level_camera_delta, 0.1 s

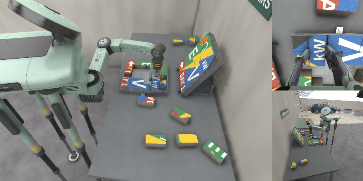R 119 794 874, 0 100 0, -99 0 13, 51. Base. Camera 858, -1 71 71, 100 2 0

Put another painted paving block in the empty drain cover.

R500500500500500500510 B500500500
